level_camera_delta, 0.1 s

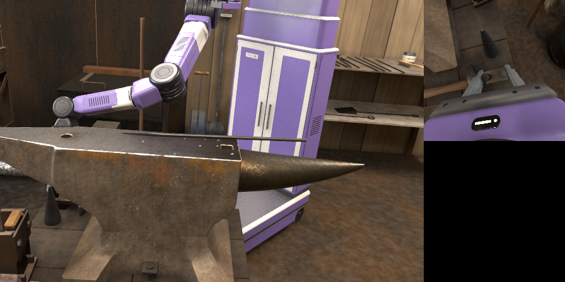R -437 641 1086, 1 90 -43, -100 0 -1, 56. Camera 713, 3 37 93, 100 -8 0

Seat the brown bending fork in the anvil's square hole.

R500455500500500500490
